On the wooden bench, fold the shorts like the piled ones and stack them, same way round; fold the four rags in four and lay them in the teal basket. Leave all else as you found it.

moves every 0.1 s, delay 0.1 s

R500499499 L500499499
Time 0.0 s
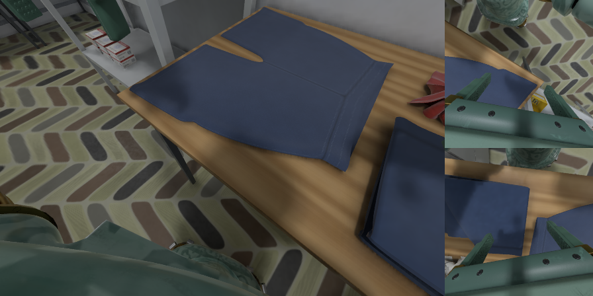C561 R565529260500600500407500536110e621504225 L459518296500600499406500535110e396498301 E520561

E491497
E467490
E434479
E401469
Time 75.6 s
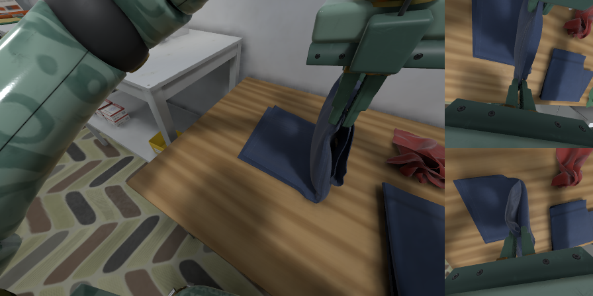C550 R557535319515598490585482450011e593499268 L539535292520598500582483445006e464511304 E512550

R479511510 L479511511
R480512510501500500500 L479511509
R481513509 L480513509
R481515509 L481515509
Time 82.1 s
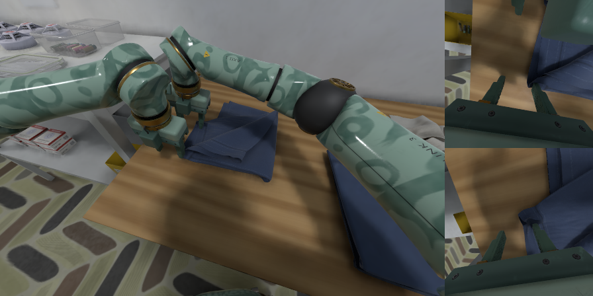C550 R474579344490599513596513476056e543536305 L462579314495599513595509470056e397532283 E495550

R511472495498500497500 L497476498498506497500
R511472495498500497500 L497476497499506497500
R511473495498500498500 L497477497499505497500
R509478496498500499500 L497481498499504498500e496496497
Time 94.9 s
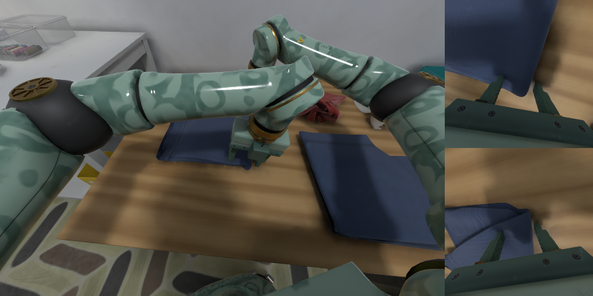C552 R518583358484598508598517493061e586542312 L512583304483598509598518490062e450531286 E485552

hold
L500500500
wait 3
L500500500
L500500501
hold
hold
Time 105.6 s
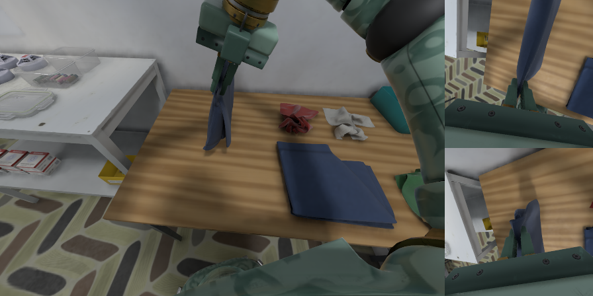C552 R502543375470594517595531496009e566515317 L496543321470594513595531491008e452491274 E485552

hold
hold
hold
hold
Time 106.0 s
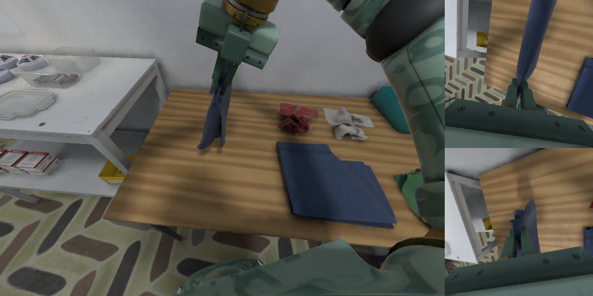C552 R502543375470594517595531496009e566515317 L496543321470594513595531492008e452491274 E485552

hold
hold
hold
hold
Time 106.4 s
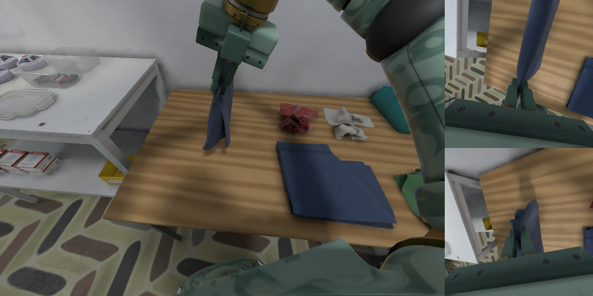C552 R502543375470594517595531496009e566515317 L496543321470594513595531492008e452491274 E485552

hold
hold
hold
hold
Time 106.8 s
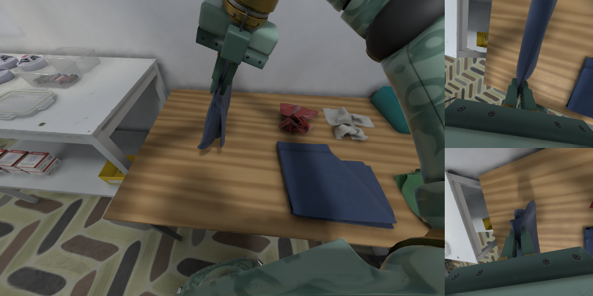C552 R502543375470594517595531496009e566515317 L496543321470594513595531492008e452491274 E485552

hold
hold
hold
hold
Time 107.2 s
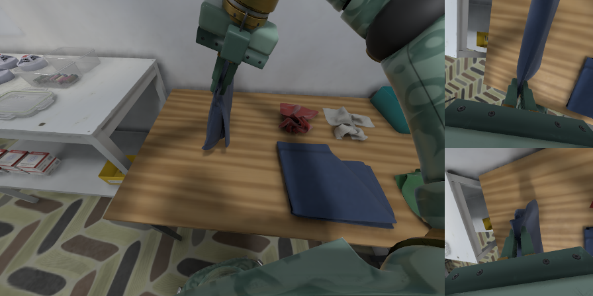C552 R502543375470594517595531496009e566515317 L496543321470594513595531492008e452491274 E485552

hold
hold
hold
hold
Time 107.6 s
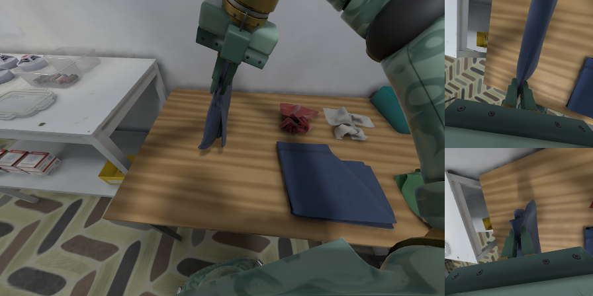C552 R502543375470594517595531496009e566515317 L496543321470594513595531492008e452491274 E485552

hold
B499499498
B496496489
B490491475
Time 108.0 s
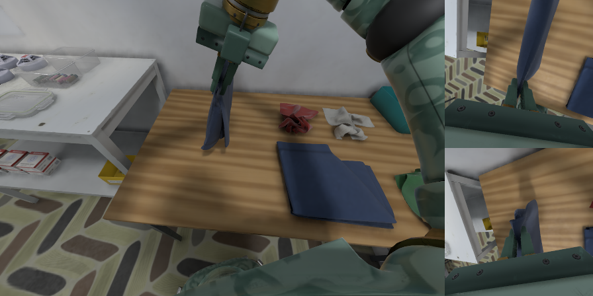C552 R502543375470594517595531496009e568515316 L496543321470595513595531492008e453491274 E485552

B484485461
B478481448
B474478438
B472476433
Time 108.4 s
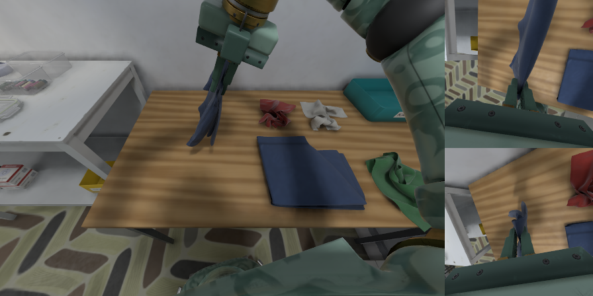C552 R502543375470594517595531496009e567515317 L496543321470595513595531492008e452491274 E485552

L500499498500500500497 B470474428
B469474427
R501498499500501500500 L501498498 B470476431
R499498499500501500497 B473477436
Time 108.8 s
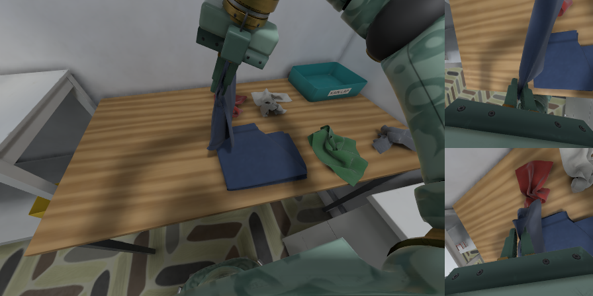C552 R502543375470594517595531496009e566515317 L496543321470594513595531492008e452491274 E485552

R498499499500500499497 B477480445
R499500500500500499497 B482484457
R498499500500500500497 B488489470
R497498499501500500497 B494495484
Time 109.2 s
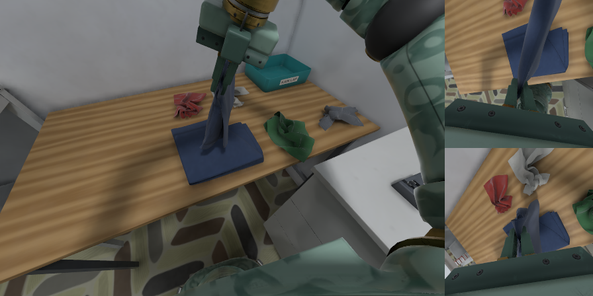C552 R502543375470594516595531495009e565515317 L496543321470594513594532492008e451491274 E485552

R497500500500500500497
R498500500500500499497
R499499500500500499497
R501498499500501500497
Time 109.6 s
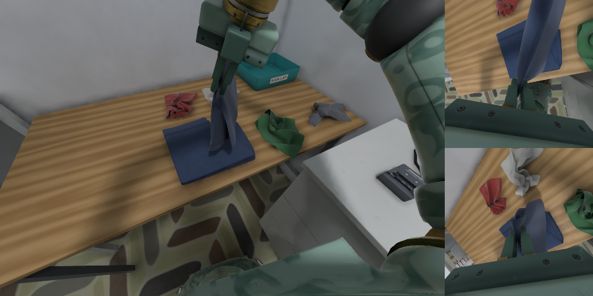C552 R502543375470594516595531496009e566515317 L496543321470594513595531492008e452491274 E485552

R501498499501501500497
R500499499501500500497
R500499499500500500497
R500499499500500500497
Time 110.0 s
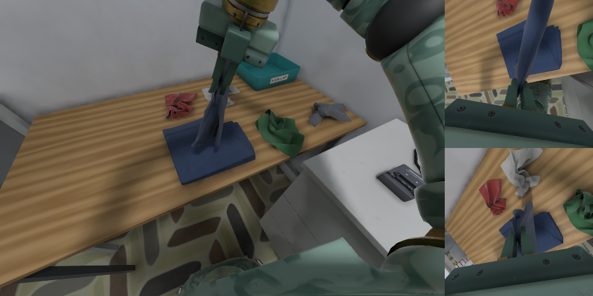C552 R502543375471594517595530495009e566515317 L496543321470594513595531492008e452491274 E485552

R500499499500500500497
hold
R500499500500500500497
R500499500500500500497
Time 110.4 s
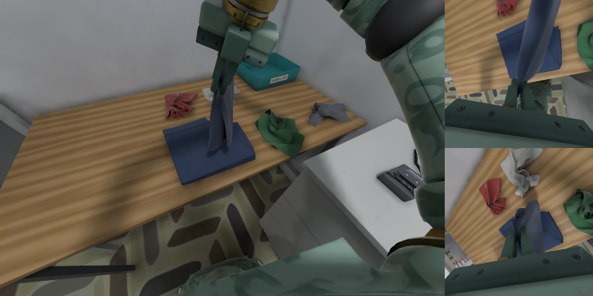C552 R502543375471594516595530495009e566515317 L496543321470594513595531492008e452491274 E485552

hold
hold
R500499499 L500499499
R500499500 L499499500
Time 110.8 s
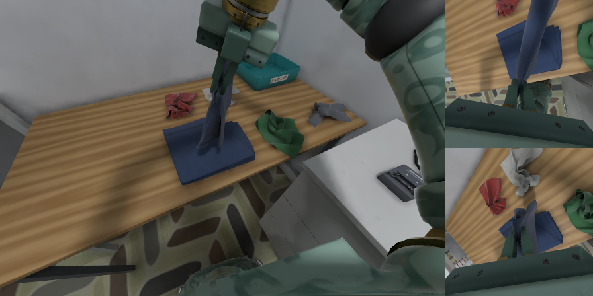C552 R502543375471594516595530496009e566515317 L496543321470594513595531492008e452491274 E485552

R500499502500503501500 L494499502500503501500
R499499504500507502500 L488499505500506501500
R498499507499510502497 L482499509499509501500
R497498509499512502497 L477499512499511502500
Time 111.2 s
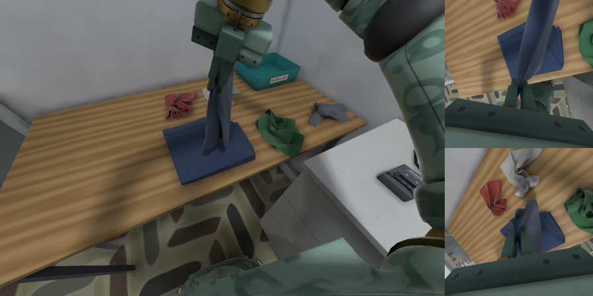C552 R501543377470594517594532489009e565515318 L492543323470594514594532486008e448491275 E485552

R496498509499513502497 L476499514499512503500
R497498508499514502497 L476498515500512502497
R497499508499513503497 L476498515500512502500
R496498508500513503497 L475499515500512503500
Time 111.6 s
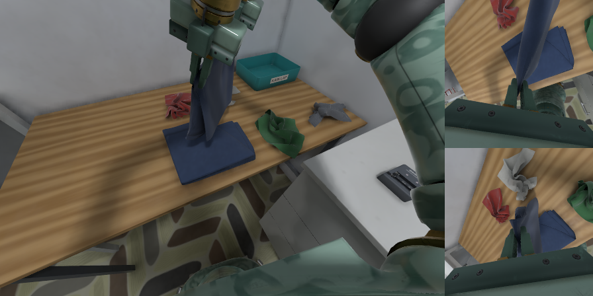C552 R500543380471594520590534472009e562515318 L483542329470594518589534471008e443491275 E485552

R496498507501513503497 L475499516500512503500
R496498506501512503497 L475499517501512503500
R496499506501512503497 L475499518501512503500
R495499506501512503497 L475499518501512503500
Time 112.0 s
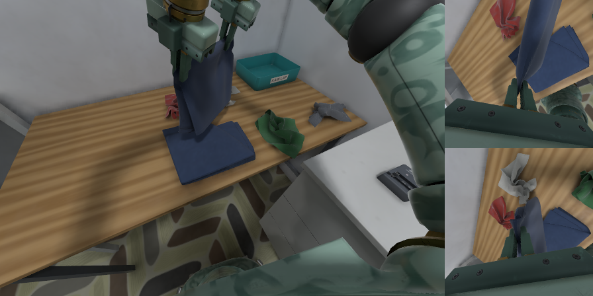C552 R498543384471592526582538456009e559516318 L472543337470592524581538456008e435491275 E485552

R495499506501512504497 L476498519501512503500
R495498505501512504497 L476498519501512503500
R495498504501512503497 L477499519502512503500
R494498504501512503497 L477498520502513503500
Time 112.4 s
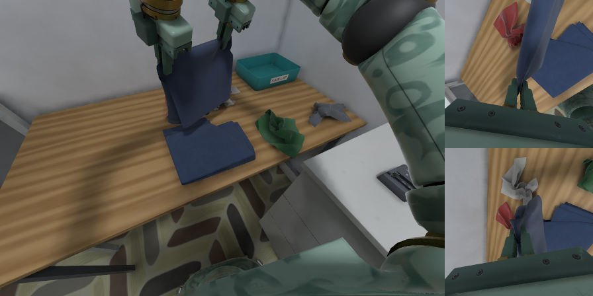C552 R496543387472591532570542442009e558517318 L461543345471591530570541442008e429493275 E485552

R494499504501512503497 L477498520501513503500
R494498504502512503497 L478499520501512503500
R493498503502512503497 L479499521502512503500
R492498502501512504497 L479498521502512503500
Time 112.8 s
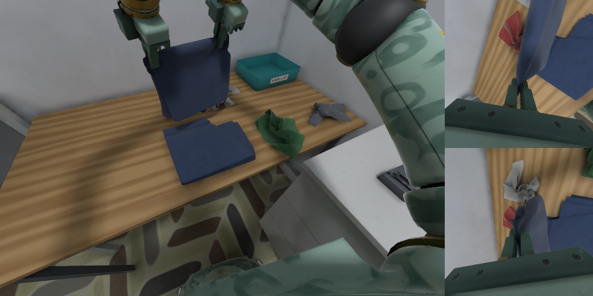C552 R493543389475589538557545431009e555517318 L451543355474589537557545431008e424495276 E485552

R492498502501512504497 L479498522502512503500
R493499502502511503497 L481498521502511503500
R494499501502509502497 L485499516502509502500
R496498500501506502497 L490499511501507502500
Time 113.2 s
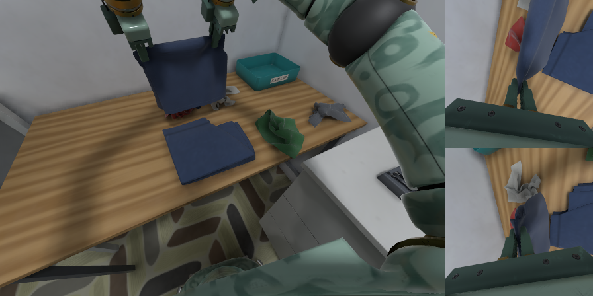C552 R490543390478587544542549423008e552517318 L442543364477587543542548423008e421499277 E485552

R498498499500503501497 L495498505501503501500
R500499499500501500497
hold
hold
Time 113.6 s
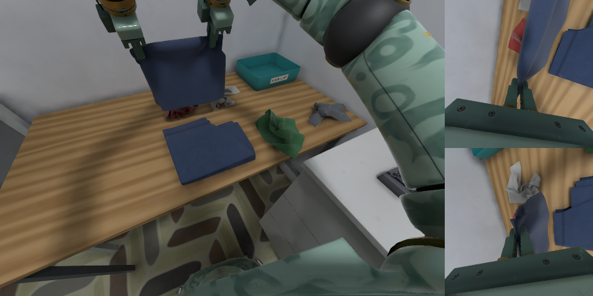C552 R489543390479587545536550421008e551517318 L439542368479587545537550421008e420501278 E485552

E501500
E514500
E532500
E542500
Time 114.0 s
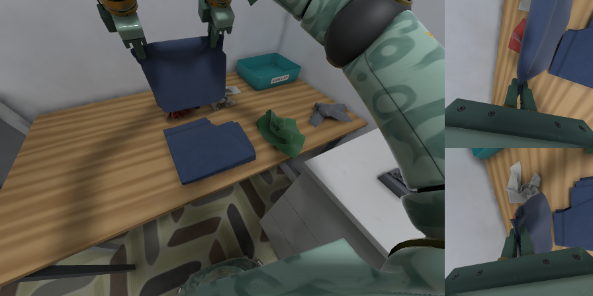C552 R491543390480587546536550421008e552517317 L441542368480587546536550421008e420501279 E486552

E535500
hold
hold
hold
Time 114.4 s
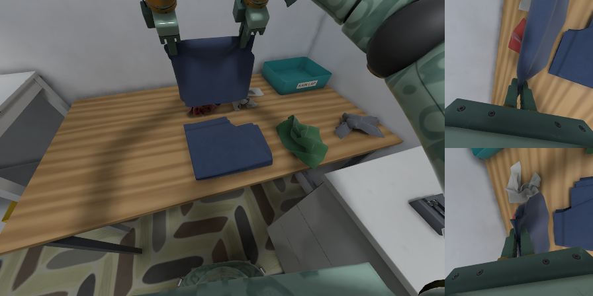C552 R514543390487587548523550417008e564517308 L462542375487587548524550417008e428501290 E494552

hold
hold
hold
hold
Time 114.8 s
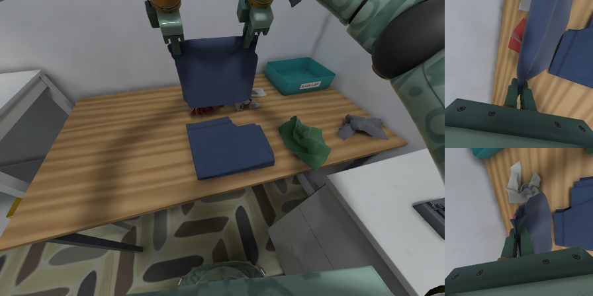C552 R516543390487587548523550416008e565517308 L464542376487587548523550416008e429501291 E495552

hold
hold
hold
hold
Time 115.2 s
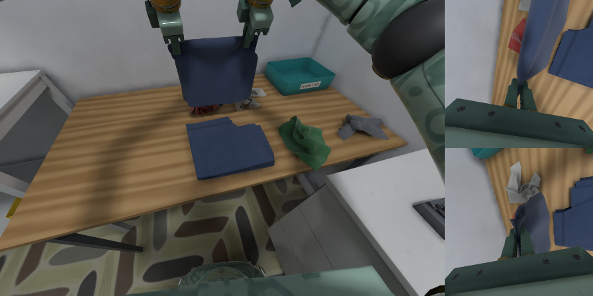C552 R516543390487587548523550416008e565517308 L464542376487587548523550416008e429501291 E495552

hold
hold
hold
hold
